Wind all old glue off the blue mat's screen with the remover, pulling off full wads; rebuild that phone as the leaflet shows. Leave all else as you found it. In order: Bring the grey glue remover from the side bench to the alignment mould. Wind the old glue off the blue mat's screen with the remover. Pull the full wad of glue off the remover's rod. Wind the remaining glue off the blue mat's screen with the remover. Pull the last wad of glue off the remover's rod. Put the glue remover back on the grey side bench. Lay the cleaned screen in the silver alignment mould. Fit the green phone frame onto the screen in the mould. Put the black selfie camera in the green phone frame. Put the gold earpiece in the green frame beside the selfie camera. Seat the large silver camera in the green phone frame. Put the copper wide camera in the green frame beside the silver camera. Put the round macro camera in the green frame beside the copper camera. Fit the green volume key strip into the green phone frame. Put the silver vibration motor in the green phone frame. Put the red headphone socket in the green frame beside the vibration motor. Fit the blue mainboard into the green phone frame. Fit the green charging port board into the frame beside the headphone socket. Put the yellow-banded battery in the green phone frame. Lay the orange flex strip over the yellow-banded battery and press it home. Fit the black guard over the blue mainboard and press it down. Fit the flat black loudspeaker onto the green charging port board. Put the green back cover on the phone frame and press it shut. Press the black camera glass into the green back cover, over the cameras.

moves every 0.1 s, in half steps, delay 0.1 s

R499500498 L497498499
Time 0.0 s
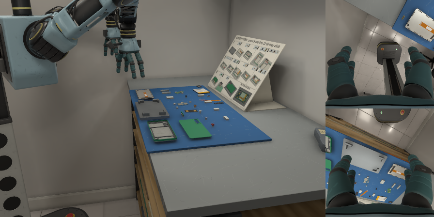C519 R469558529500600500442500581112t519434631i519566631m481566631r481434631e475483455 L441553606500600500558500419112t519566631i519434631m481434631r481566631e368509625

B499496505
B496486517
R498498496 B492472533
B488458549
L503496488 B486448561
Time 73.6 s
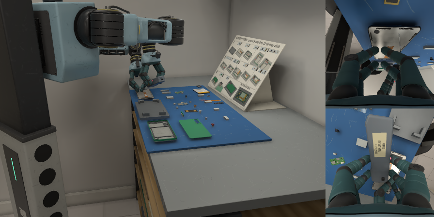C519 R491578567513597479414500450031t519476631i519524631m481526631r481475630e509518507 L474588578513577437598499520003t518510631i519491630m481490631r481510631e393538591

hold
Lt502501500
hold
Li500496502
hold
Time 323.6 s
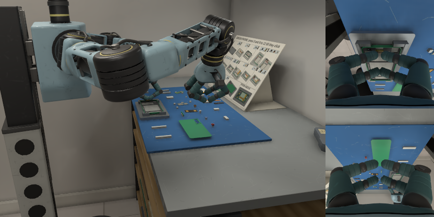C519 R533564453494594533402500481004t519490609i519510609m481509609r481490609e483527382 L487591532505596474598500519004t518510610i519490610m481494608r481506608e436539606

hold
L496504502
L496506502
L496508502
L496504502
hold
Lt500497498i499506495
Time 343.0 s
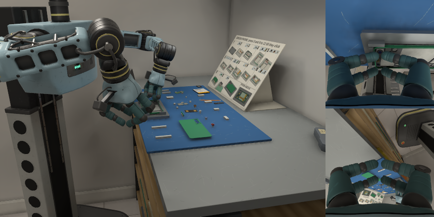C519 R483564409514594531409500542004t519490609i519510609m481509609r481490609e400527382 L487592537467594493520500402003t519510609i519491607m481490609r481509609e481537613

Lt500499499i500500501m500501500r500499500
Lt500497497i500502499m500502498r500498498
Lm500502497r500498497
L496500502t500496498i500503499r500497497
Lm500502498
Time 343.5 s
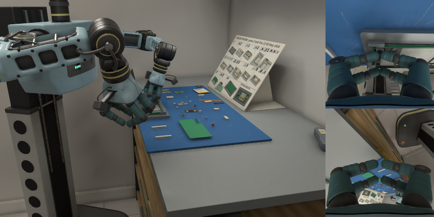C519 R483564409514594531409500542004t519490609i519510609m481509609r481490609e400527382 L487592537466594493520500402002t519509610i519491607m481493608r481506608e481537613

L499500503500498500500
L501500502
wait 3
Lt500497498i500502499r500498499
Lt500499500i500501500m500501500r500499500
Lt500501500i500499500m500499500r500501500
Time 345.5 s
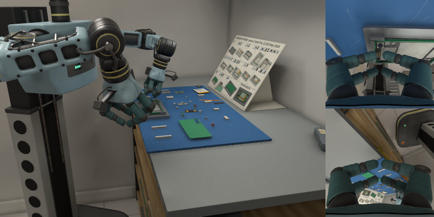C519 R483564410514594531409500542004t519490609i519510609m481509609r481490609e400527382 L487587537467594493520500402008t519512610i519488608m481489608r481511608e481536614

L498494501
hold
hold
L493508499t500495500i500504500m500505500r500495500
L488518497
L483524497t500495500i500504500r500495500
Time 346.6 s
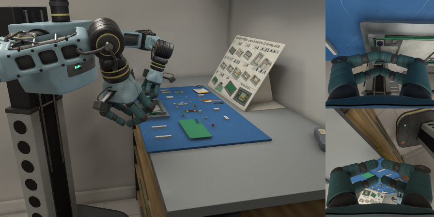C519 R483564409514594531409500542004t519490609i519510609m481509609r481490609e400527382 L484590536466594493520500402000t519506609i519493609m481494608r481506609e481537614

L498500501i500502499m500503499
hold
L498504501r500497498
L498510501
L500514500
L501512502t500499499m500502498
L501508502
L501504502r500498498
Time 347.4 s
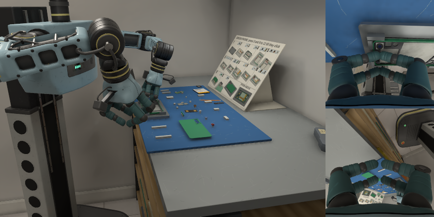C519 R483564409514594531409500542004t519490609i519510609m481509609r481490609e400527382 L484592536466594493520500402000t519506609i519493609m481494609r481506609e481537613

L501502502i500501499
L503500501
L504500503t500499499
hold
hold
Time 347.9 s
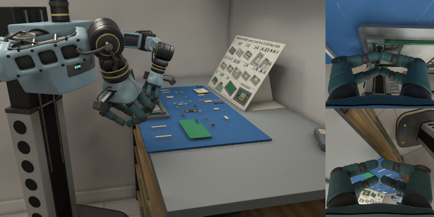C519 R483564409514594531409500542004t519490609i519510609m481509609r481490609e400527382 L485592536467594493520500402000t519506609i519493608m481494609r481506609e481538613

L501496502m500501499
L501490502t500498499i500502498m500503498r500497498
L501482502t500497498i500505497m500505496r500494496
L499472503i500504498m500504498r500496498
L498462501i500504498m500505497r500495497
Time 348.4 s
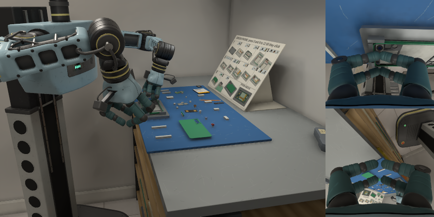C519 R483564409514594531409500542004t519490609i519510609m481509609r481490609e400527382 L486591537467594493520500402000t519506608i519493608m481494608r481506609e481537613

L498464501t500497498i500505497m500506497r500494497
L498476501t500496498m500506496r500494496
Li500506497m500506496r500493496
hold
Li500505496r500494495
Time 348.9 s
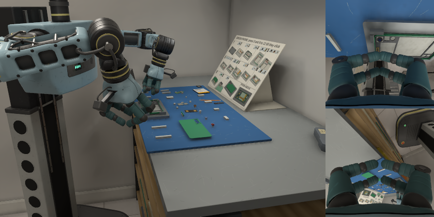C519 R483564409514594531409500542004t519490609i519510609m481509609r481490609e400527382 L486585537467594493520500402000t519505609i519494608m481494609r481505609e481536613

Lt500500499i500501499m500502499r500499498
L500500500m500501499
L515498499t500502499i500499499m500499499r500501499
L536498496500498500500t500504500i500496500m500495500r500504500
L564498490500494500500t500506500i500494500m500494500r500506500
L584498487500490500500t500505501i500495501
L603498484500490500500e536496459
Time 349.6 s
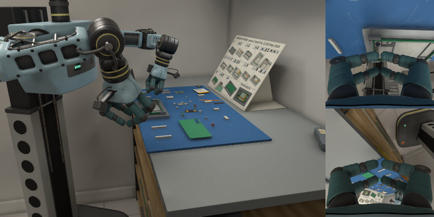C519 R483564410515594531409500542004t519490609i519510609m481509609r481490609e400527382 L491585536466594493521500402004t519510609i519490609m481490609r481510609e483536612

L614498484499488498500
L618496482499488498500t500499500
L618496484500488496500t500499500
L612498485500488496500i500501500m500501500r500499500
L601502485500490496500
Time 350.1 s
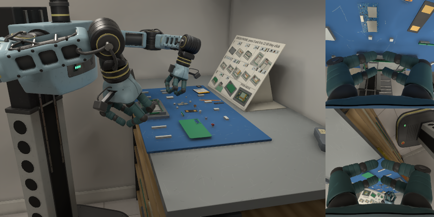C519 R483564409514594531409500542004t519490609i519510609m481509609r481490609e400527382 L513585532466593490529500404008t519512609i519488609m481487609r481513609e490536602

L579508489501492497500
L556514491
L531514496
hold
hold
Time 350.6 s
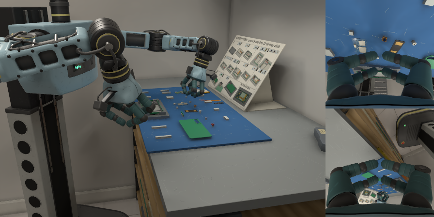C519 R483564409514594531409500542004t519490609i519510609m481509609r481490609e400527382 L529586529467594489534501406007t519512609i519488609m481488609r481512609e495536592

L498500501499498498500
hold
hold
hold
L498504501500506500500
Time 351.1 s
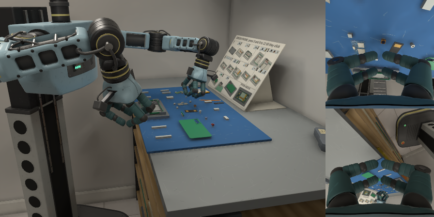C519 R483564409514594531409500542004t519490609i519510609m481509609r481490609e400527382 L530587529468594488534500406007t519512609i519488609m481488609r481512609e495536592

L498512501500512500500
L499520498500518500500
L498524496499520498500
L500526496499518498500
L498526496499514498500
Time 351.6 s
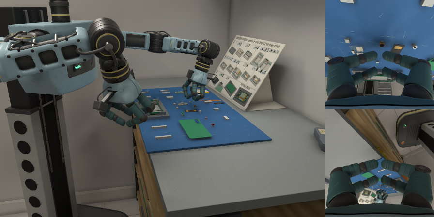C519 R483564409514594531409500542004t519490609i519510609m481509609r481490609e400527382 L530590529467594491525500403007t519512609i519488609m481488609r481512609e496537590

L497524499
L498522501500504500500
L498514501500502500500
hold
L498502501
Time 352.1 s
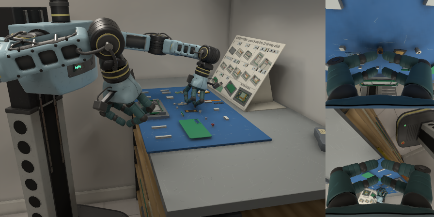C519 R483564409514594531409500542004t519490609i519510609m481509609r481490609e400527382 L530594528467594493520500402007t519512609i519488609m481488609r481512609e496539589

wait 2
Lt500495500i500505500m500505500r500495500
hold
Lt500495500i500505500m500505500r500495500
Lt500500499i500501500m500501500r500499500
Lt500498498i500503497m500501498r500498498
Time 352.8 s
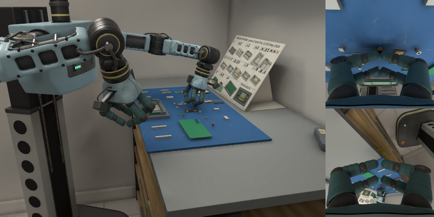C519 R483564409514594531409500542004t519490609i519510609m481509609r481490609e400527382 L530595528467594493520500402000t519508610i519492610m481493609r481507609e496539589

Li500504496m500503497r500497497
hold
Li500503498m500502499r500499499
Lm500501500
hold
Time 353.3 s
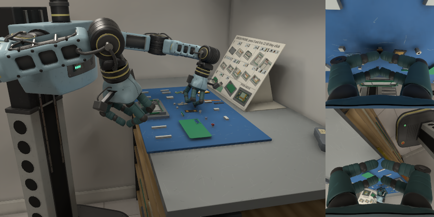C519 R483564409514594531409500542004t519490609i519510609m481509609r481490609e400527382 L530595528467594493520500402000t519508609i519492609m481493608r481506608e496539589

hold
L499494503
L499486503
L499474503
L496464502
L496460502
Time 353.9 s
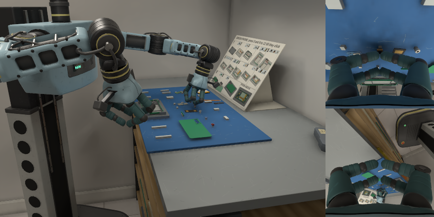C519 R483564409514594531409500542004t519490609i519510609m481509609r481490609e400527382 L530593528467594493520500402000t519508609i519492609m481493608r481507608e496538589

L498462501
L498472501
hold
hold
hold
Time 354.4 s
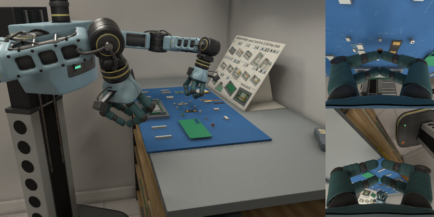C519 R483564409514594531409500542004t519490609i519510609m481509609r481490609e400527382 L530587528467594493520500402000t519508609i519492609m481493608r481507608e496536589

hold
L476500505
L451500508500502500500
L416500513500504500500
L389498517
L370498519501506502500
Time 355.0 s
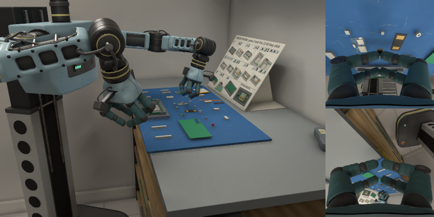C519 R483564409514594531409500542004t519490609i519510609m481509609r481490609e400527382 L524587529467594493519500402000t519508609i519492609m481493608r481507608e494537593

L359498520
L361502519499506503500i500504498m500502499r500498499e461494558
L369506518i500504497
L399518515499504503500t500497498m500503498r500497498
L432528510
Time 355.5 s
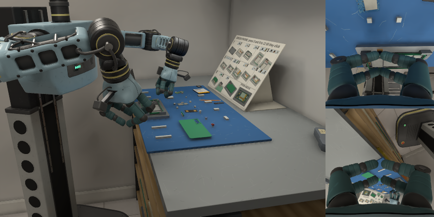C519 R483564409514594531409500542004t519490609i519510609m481509609r481490609e400527382 L497587533468594494516499401000t519508609i519492609m481493608r481507608e486536607

L463526506
Lt500497499m500502499r500498499
Lt500498499i500503498m500501500r500499500
hold
hold
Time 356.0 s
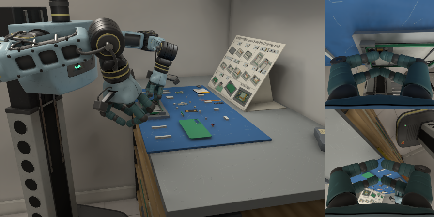C519 R483564409514594531409500542004t519490609i519510609m481509609r481490609e400527382 L488591534467594495515500401000t519508609i519492609m481494608r481507608e484537610

L498502501501502502500m500501499r500499499
L498506501501504502500
hold
hold
hold
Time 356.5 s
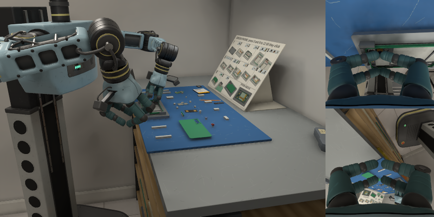C519 R483564409514594531409500542004t519490609i519510609m481509609r481490609e400527382 L488592534466594496513500401000t519508609i519492609m481493608r481507608e484538609

hold
Lt500499499i500502499
Lt500501500i500501500m500500501r500500501
Lt500502500i500498500m500498500r500502500
Lt500503500i500497500m500497500r500503500
Lt500502500
Li500499500m500498500r500502500
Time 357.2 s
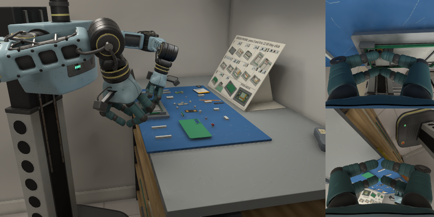C519 R483564409514594531409500542004t519490609i519510609m481509609r481490609e400527382 L488592534466594496513500401003t519510609i519491609m481492609r481508609e484538609

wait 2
L499494503
L499486503
L499474503
L496462502
L496464502
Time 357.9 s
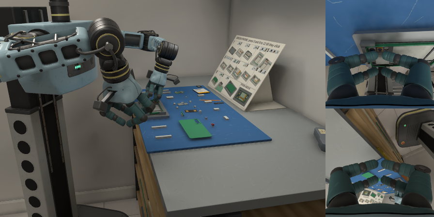C519 R483564409514594531409500542004t519490609i519510609m481509609r481490609e400527382 L488590534466594495513500401005t519511610i519490609m481490609r481510609e484537610

L496474502
hold
hold
hold
hold
L517500494500506500500m500499500
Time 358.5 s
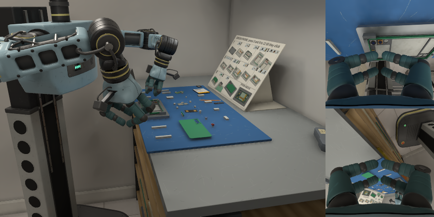C519 R483564409514594531409500542004t519490609i519510609m481509609r481490609e400527382 L488585534466594495513500401005t519511610i519490609m481490609r481510609e484536610

L539498484500512500500
L567498473499520498500
L589498464499526498500
L605498459499532498500
L614496455499534498500
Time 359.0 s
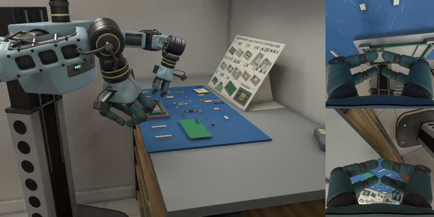C519 R483564409514594531409500542004t519490609i519510609m481509609r481490609e400527382 L497585531465594499504500400005t519511610i519490609m481489609r481510609e489536603

L619496453499536498500
L619496453499536498500
L614498455500534496500e536476388
L605500459500532496500e528468387
L582506468500524496500e516472408
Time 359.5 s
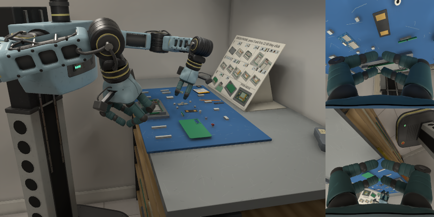C519 R483564409514594531409500542004t519490609i519510609m481509609r481490609e400527382 L521585521465593507480500402005t519511610i519490609m481489609r481510609e499536582

L559512479500518496500
L531512490
L514508498
L503502501498502496500
L501500502
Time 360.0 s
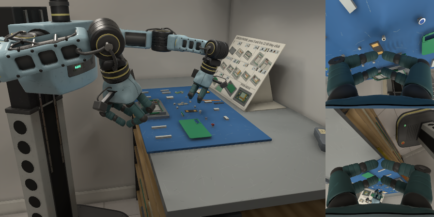C519 R483564409514594531409500542004t519490609i519510609m481509609r481490609e400527382 L533586516467594511468500405005t519511610i519490609m481489609r481510609e501532568

hold
hold
L498512496
L498526492
L499536489
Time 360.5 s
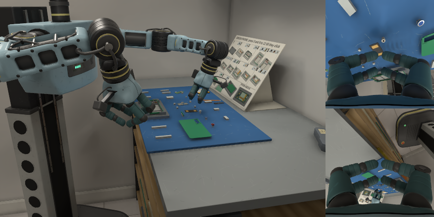C519 R483564409514594531409500542004t519490609i519510609m481509609r481490609e400527382 L533587516468594511468500405005t519511610i519490609m481489609r481510609e501532568

L500536491
L500530496
L498524501
L496514502
hold
